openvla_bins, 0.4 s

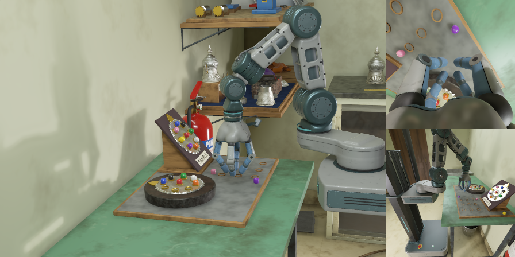R 130 126 1768, 4 96 27, -22 27 -94, 28, tips 0 -23 157, 24 0 158, 0 24 158, -23 0 157. Base. Camera 688, -5 -96 -27

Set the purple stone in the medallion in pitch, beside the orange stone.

176 131 152 128 128 128 45 128 128 128 128 128 128 128 128 128 128 128 128 128 128 128
